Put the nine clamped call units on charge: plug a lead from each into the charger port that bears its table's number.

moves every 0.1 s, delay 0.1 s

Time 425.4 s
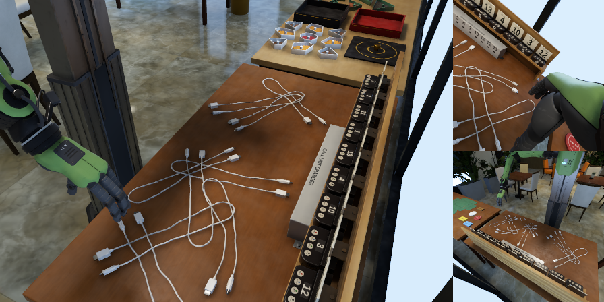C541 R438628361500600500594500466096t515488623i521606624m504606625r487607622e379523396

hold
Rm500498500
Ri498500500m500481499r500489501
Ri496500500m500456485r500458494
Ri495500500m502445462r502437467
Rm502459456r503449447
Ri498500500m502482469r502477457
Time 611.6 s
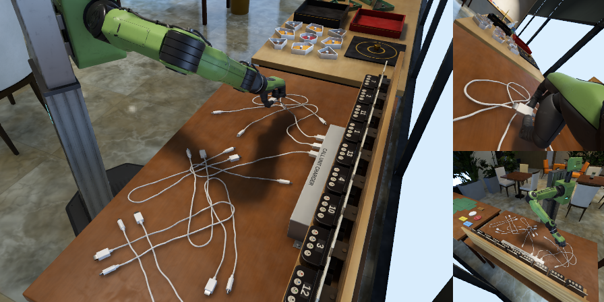C541 R543672510532594512570468564006t518532606i518561608m506546562r490544555e473592442

R511500480503518495500
R509500479503518495500
R508500479503519495500
R507500478503519496500
R505501478503519497500
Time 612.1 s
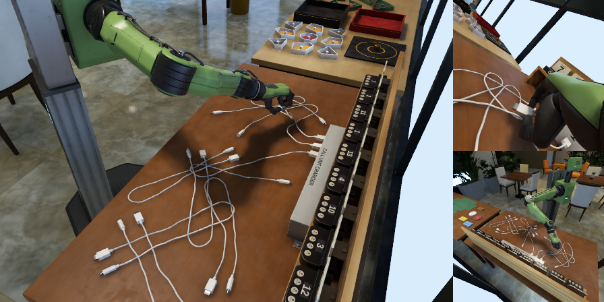C541 R549672499543590504584458536006t518532606i518561608m506546562r490544555e467603437

R504501478503519497500
R503501478503519497500
R503501478503519497500
R502501478503519497500
R502501478504519498500
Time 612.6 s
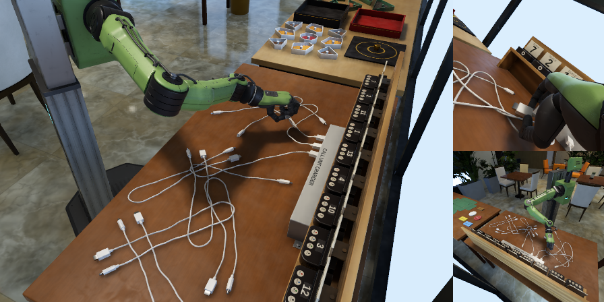C541 R551673487547588494588453503006t518532606i518561608m506546562r490544555e462616434

R501500478504518498500
R501500478504518499500
R500500478504519499500
R500500478504519499500t500508496i502490494r500499501
R500500477504519499500i502491495
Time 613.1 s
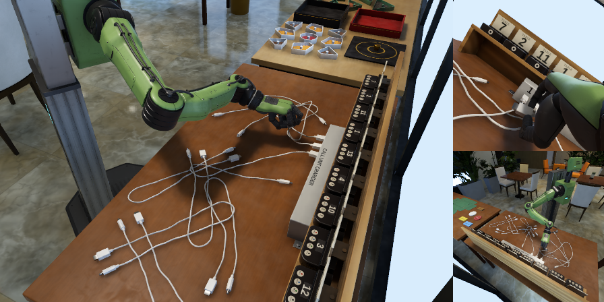C541 R551673476546587486583452473006t518532606i518561608m506546562r490544555e459627435

R500500477504519499500
R499499477504519499500
R499499477504519499500
R499500478504519499500
R500500478504519499500
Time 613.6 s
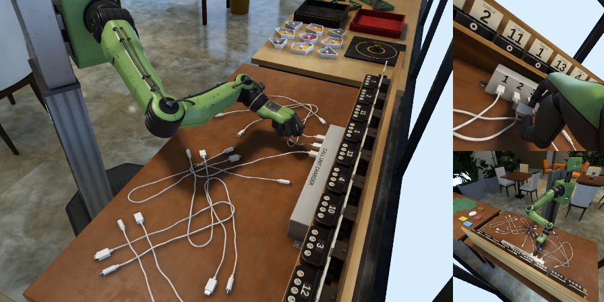C541 R551674464542588478568453443006t518532606i518561608m506546562r490543556e459636439

R499500479504518500500
R499499479504518500500
R499499479504519500500
R499499480505519499500
R499499481505519499500
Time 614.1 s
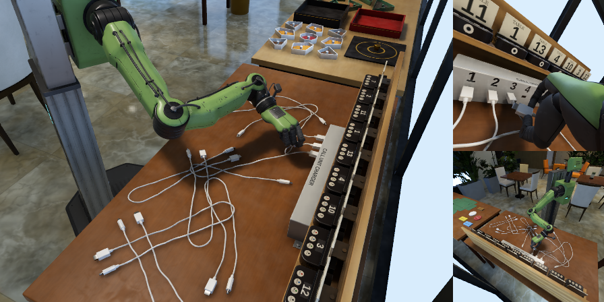C541 R551674452532590472541460418006t518532606i518561608m506546562r490543556e461642445

R499499482505518500500
R499498482505518500500
R499497482505518499500
R499497483505518499500
R499497484506518499500
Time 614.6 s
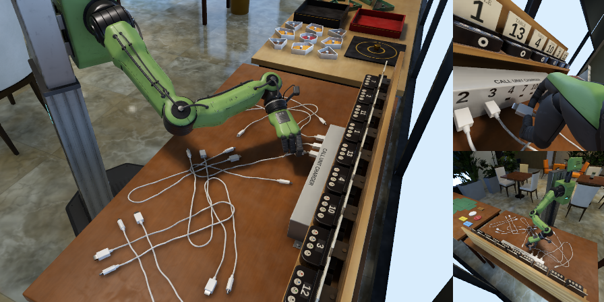C541 R550674443524593471511468406006t518532606i518561608m506546562r490543556e467644451

R499496484506519499500
R499496485506518499500
R499496485506518499500
R499495485506518498500
R500494486507518498500
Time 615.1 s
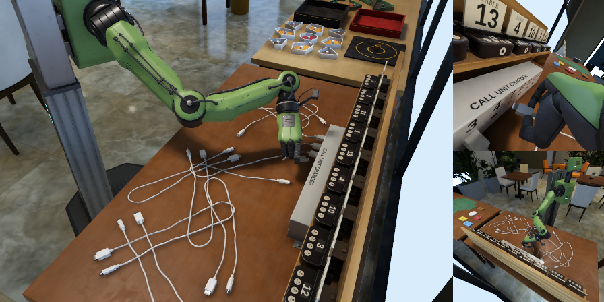C541 R550672435517596476479479404006t518532606i518561608m506546562r490543556e474642457

R499493486507518497500
R499492487507517497500i502490494
R498491487507517497500t500507497
R497491487507517497500t500508497
R496491488507517497500t500507497
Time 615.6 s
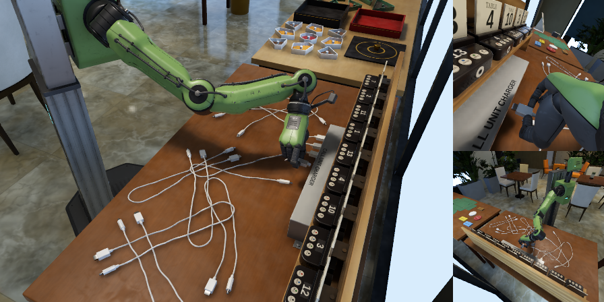C541 R549668428515598484449493414006t518532606i519561608m506546562r490543556e481636462

R497492492506513498500t500508496
R498496497503507499500t500507497i501491495
hold
R500500500
hold
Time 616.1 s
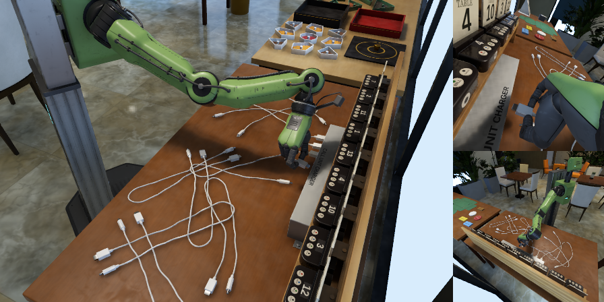C541 R548666425515598488436501423006t517532606i519561608m506546562r490543556e485630463

hold
hold
R500499500500500500500
hold
hold
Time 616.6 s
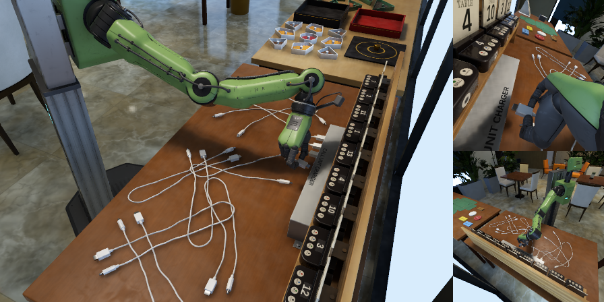C541 R548666425515598488436501423006t517532606i519561608m506546562r490543556e485630463

hold
B498500505
B492500519
R500499501 B486500535
B482499543
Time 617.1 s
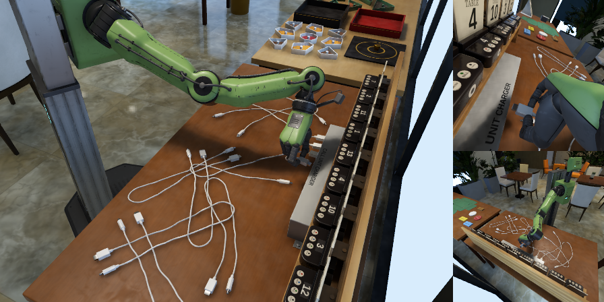C541 R550666430516598489439501421006t517532606i519561608m506546562r490543556e485630465

R500499502 B484499538
R500500501 B491500521
R501501499
R501501498
hold
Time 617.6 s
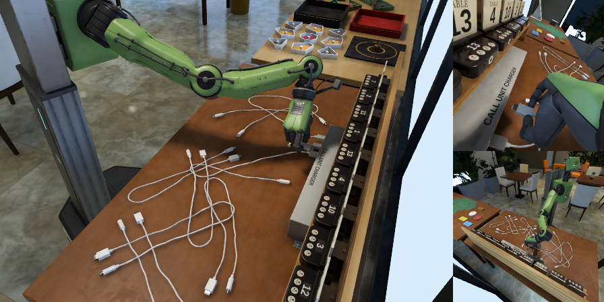C541 R554666443517598490446501416006t517532606i519561608m506546562r490543556e486630473

hold
hold
hold
R496509503503500505500
R492518506505499509500
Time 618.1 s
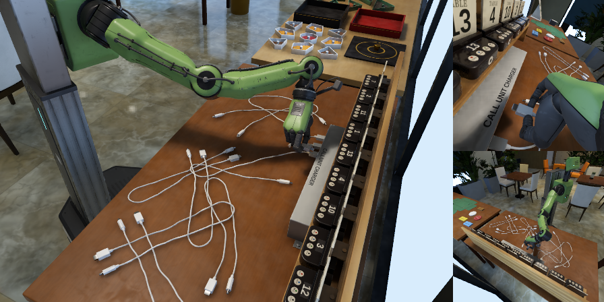C541 R554666442516598490446501416006t517532606i519561608m506546562r490543556e486630472

R491522508503499508500
R493521506499499505500
R497517502495498500500
R503512499493496496500
R507508496495497494500
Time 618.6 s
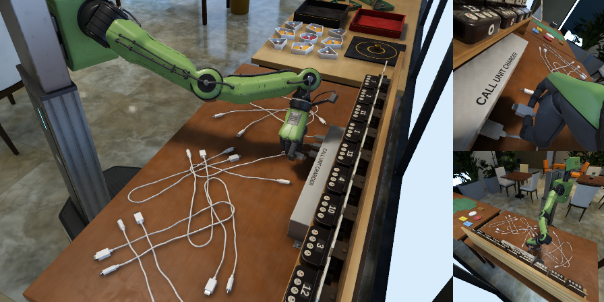C541 R550676445508599490448496415006t517532606i519561608m506546562r490543556e486633475

R509507495499498495500
R507504496
R503501499500499499500t502507497
hold
hold
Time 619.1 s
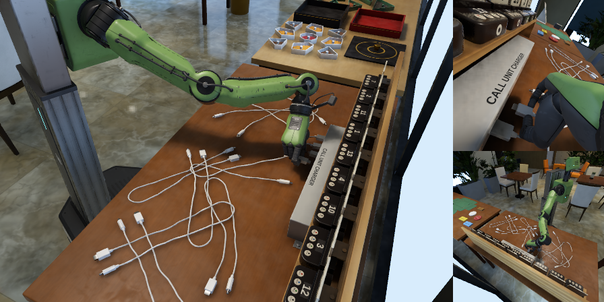C541 R554679443515598488451497413006t518532606i519561608m506546562r490543556e485635474

hold
hold
R503499498501500499500
R505499496501499498500
R506500495500498498500
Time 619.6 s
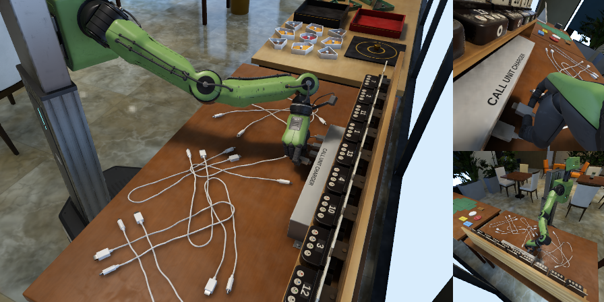C541 R554679442515598489451498413006t518532606i519561608m506546562r490543556e485635474

R505501496500498498500
R505500497500498498500
R505500498500498498500
R504500498500499498500
R504500498500499498500t501509496i501489493
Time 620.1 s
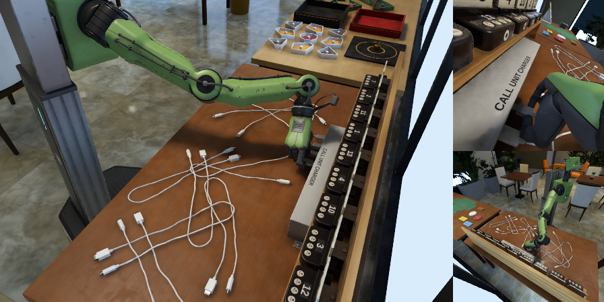C541 R557679441519598490454499411006t517532606i519561608m506546562r490543556e485634474

R504501498t503511495i502487492
Rt504513494i503485491
Rt504515493i503483490
Rt504517492i503482488
Rt504517491i503481487
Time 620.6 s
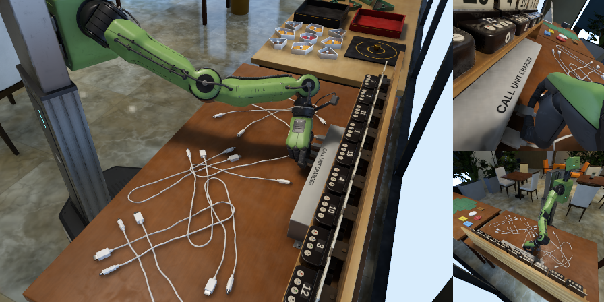C541 R558678440521597490455500411005t516533606i520561608m506546562r490543556e485634474

hold
R502502500t505517491
R503502500500499499500i503482488
R504503500
R505503500501499499500
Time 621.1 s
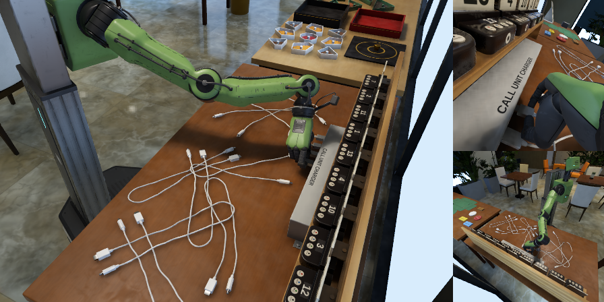C541 R558678440521597490455501411006t515533606i518561608m506546562r490543556e485634474

hold
R504503500
hold
hold
hold
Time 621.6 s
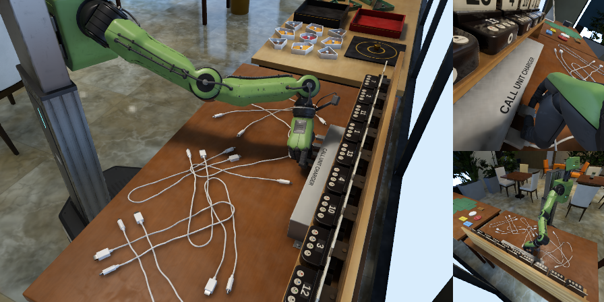C541 R559679440522597491455502410006t516533606i518561608m506546562r490543556e486633474

hold
hold
hold
hold
hold
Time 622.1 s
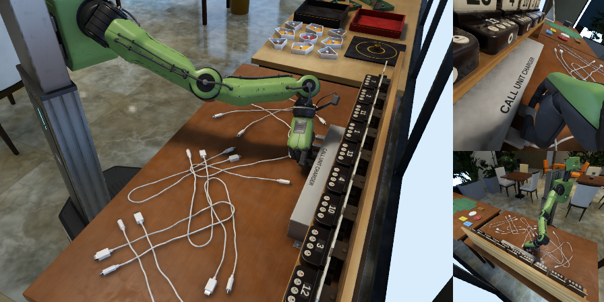C541 R559679440522597491455502410005t516533606i518561608m506546562r490543556e486633474

R503502500500499499500
hold
Rt505517491
hold
hold
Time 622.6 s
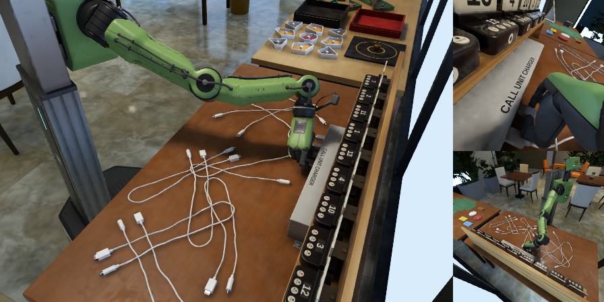C541 R559679440523597491456502410005t516533606i518561607m506546562r490543556e486633474

R501502500500500500500
hold
hold
hold
R501501500500500500500
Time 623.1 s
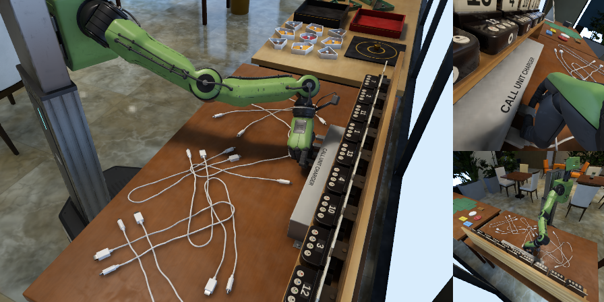C541 R559679440523597490456501410005t517533606i518560607m506546562r490543556e486634474

hold
hold
hold
Rt504516492i503483490
Rt502508497i502491496
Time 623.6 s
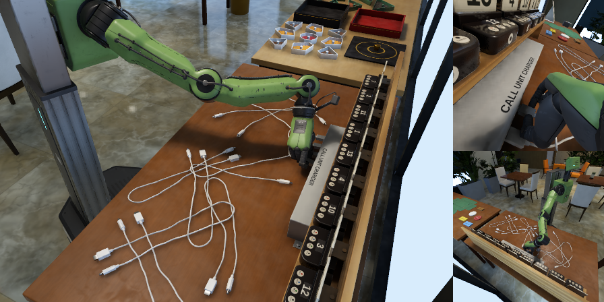C541 R559679440523597490455501410005t517533606i518560607m506546562r490543556e485634474

R502502499t499500500i499500500
R503502499501499500500t500498500i499501500
Rt500497501i499503500
Rt501496500i500503500
hold
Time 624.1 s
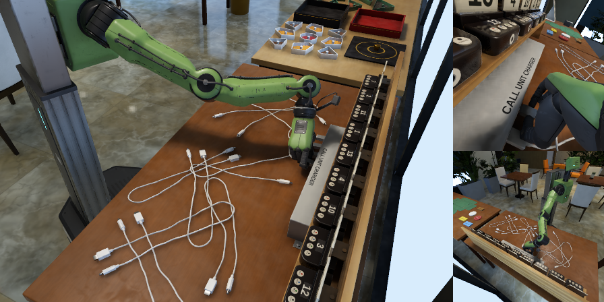C541 R560679440523597491456502410007t516532606i518563608m506546562r490543556e486633474

Rt501497501
Rt501497501
hold
Rt501497500
R499502501
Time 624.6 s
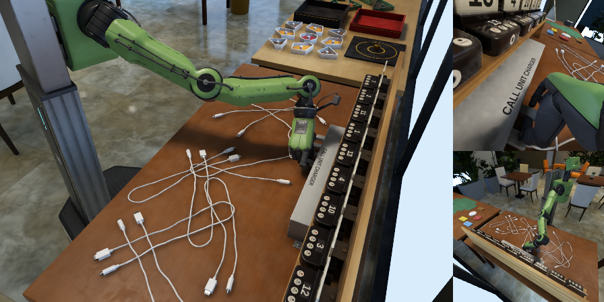C541 R560679439523597491456502410011t517529605i518565608m506546562r490543556e486633474

R498502502499500501500
R495502503498501502500t500498501
R491501504497502503500
R488501505497502504500t499499501
R487500505497502504500
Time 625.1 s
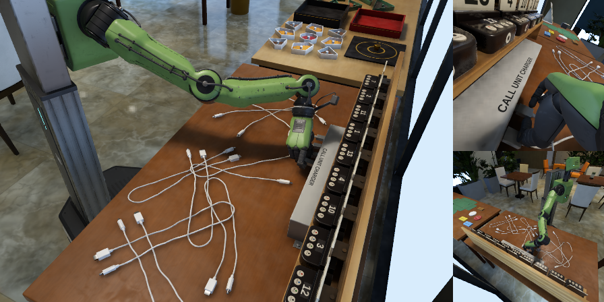C541 R557678440520597488455499411013t518527606i518565608m506546562r490543556e485634474

R490500503497502503500t499501501
R494499501m500499505r500498504
Rt500501500i500501500m500498507r500499505
Rm500499508r500499505
Rm500499507r500499506
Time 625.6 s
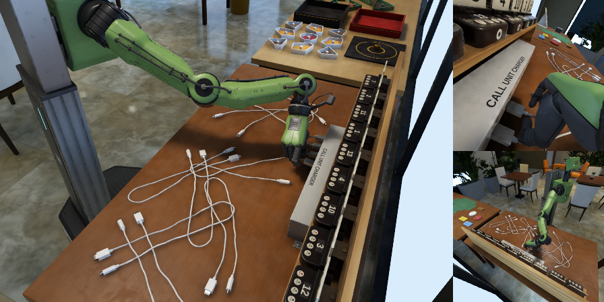C541 R554679441517597485453494412012t517528607i518565608m506544568r490542560e484636473

hold
Rm500500503r500499504
hold
hold
Rt500505500i500495500
